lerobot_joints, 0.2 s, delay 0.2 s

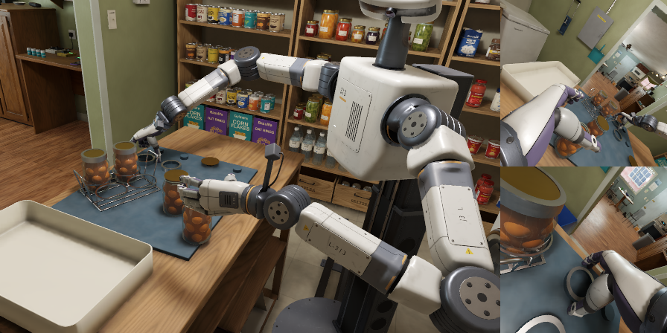R joints 90 53 -119 75 -121 38 -114, 668 -432 29, 1 -1 -100, 94 -33 2, 87, tips 15 -4 124, 24 98 126, 6 98 125, -10 41 66, -21 39 60. L joints 25 58 -36 125 55 -22 88, 511 102 227, 10 -96 -26, -99 -11 0, 95, tips 15 9 124, 21 -101 126, 4 -102 126, -13 -103 122, -28 -102 104. Torso joints 721. Base. Camera 612 801 623, -24 -86 -45, -97 23 8
{"right_j1.pos": 89.8, "right_j2.pos": 53.2, "right_j3.pos": -119.1, "right_j4.pos": 74.8, "right_j5.pos": -121.3, "right_j6.pos": 37.6, "right_j7.pos": -114.3, "right_grip.pos": 91, "right_thumb_x.pos": 15.0, "right_thumb_y.pos": -4.2, "right_thumb_z.pos": 124.4, "right_index_x.pos": 23.8, "right_index_y.pos": 97.7, "right_index_z.pos": 125.6, "right_middle_x.pos": 6.4, "right_middle_y.pos": 97.8, "right_middle_z.pos": 125.3, "right_ring_x.pos": -9.6, "right_ring_y.pos": 40.7, "right_ring_z.pos": 65.8, "right_little_x.pos": -21.2, "right_little_y.pos": 39.5, "right_little_z.pos": 59.5, "left_j1.pos": 24.7, "left_j2.pos": 58.1, "left_j3.pos": -36.1, "left_j4.pos": 124.7, "left_j5.pos": 54.6, "left_j6.pos": -22.4, "left_j7.pos": 88.4, "left_grip.pos": 99, "left_thumb_x.pos": 15.1, "left_thumb_y.pos": 8.8, "left_thumb_z.pos": 124.1, "left_index_x.pos": 21.4, "left_index_y.pos": -101.1, "left_index_z.pos": 125.8, "left_middle_x.pos": 3.8, "left_middle_y.pos": -102.3, "left_middle_z.pos": 125.7, "left_ring_x.pos": -12.9, "left_ring_y.pos": -102.9, "left_ring_z.pos": 121.7, "left_little_x.pos": -27.6, "left_little_y.pos": -101.5, "left_little_z.pos": 103.9, "t1.pos": 721.4, "forward.pos": 0.0, "left.pos": 0.0, "turn_left.pos": 0.0}

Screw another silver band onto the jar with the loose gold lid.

{"right_j1.pos": 89.8, "right_j2.pos": 53.2, "right_j3.pos": -119.1, "right_j4.pos": 74.9, "right_j5.pos": -121.4, "right_j6.pos": 37.6, "right_j7.pos": -114.3, "right_grip.pos": 67, "right_thumb_x.pos": 15.2, "right_thumb_y.pos": 6.4, "right_thumb_z.pos": 124.5, "right_index_x.pos": 23.3, "right_index_y.pos": 88.7, "right_index_z.pos": 125.7, "right_middle_x.pos": 6.4, "right_middle_y.pos": 87.7, "right_middle_z.pos": 125.3, "right_ring_x.pos": -9.7, "right_ring_y.pos": 40.7, "right_ring_z.pos": 65.8, "right_little_x.pos": -21.0, "right_little_y.pos": 39.5, "right_little_z.pos": 59.7, "left_j1.pos": 24.7, "left_j2.pos": 58.1, "left_j3.pos": -36.1, "left_j4.pos": 124.7, "left_j5.pos": 54.6, "left_j6.pos": -22.4, "left_j7.pos": 88.4, "left_grip.pos": 99, "left_thumb_x.pos": 15.1, "left_thumb_y.pos": 8.3, "left_thumb_z.pos": 124.3, "left_index_x.pos": 21.4, "left_index_y.pos": -102.6, "left_index_z.pos": 125.6, "left_middle_x.pos": 3.8, "left_middle_y.pos": -102.5, "left_middle_z.pos": 125.7, "left_ring_x.pos": -12.9, "left_ring_y.pos": -103.0, "left_ring_z.pos": 121.7, "left_little_x.pos": -28.4, "left_little_y.pos": -102.2, "left_little_z.pos": 104.0, "t1.pos": 721.4, "forward.pos": 0.0, "left.pos": 0.0, "turn_left.pos": 0.0}
